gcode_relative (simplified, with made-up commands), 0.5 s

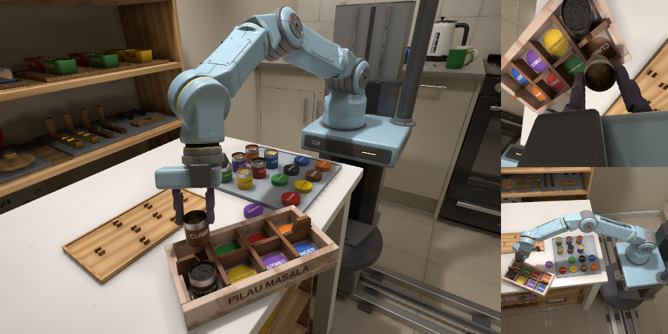R 802 7 105, 27 20 -94, 58 -81 0, 40. Base. Camera 1078 299 400, -72 -52 -46, -56 82 -3

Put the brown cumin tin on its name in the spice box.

G91 G1 X17.4 Y5.5 Z-2.5 A-0.2 B-0.4 C-1.0 S30.3
